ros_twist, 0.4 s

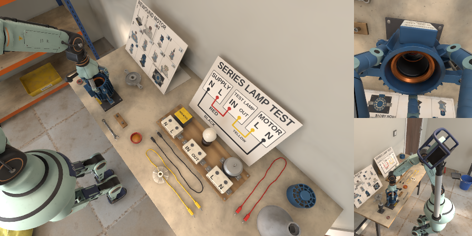R 380 182 128, 1 0 -100, 41 91 0, 85, tips 0 -49 146, 42 23 146, -47 27 146. Base. Camera 328 -475 865, 28 33 -90, 76 -65 0

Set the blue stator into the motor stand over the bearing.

twist: {linear: {x: 0.000, y: 0.000, z: -0.011}, angular: {x: 0.00, y: 0.00, z: 0.00}}
gripper: {position: 0.072}
thumb: {thumb_x: 0.000, thumb_y: -0.100, thumb_z: 0.029}
index: {index_x: 0.125, index_y: 0.070, index_z: 0.061}
middle: {middle_x: -0.133, middle_y: 0.078, middle_z: 0.060}
cmd_vel: {linear: {x: 0.000, y: 0.000}, angular: {z: 0.000}}
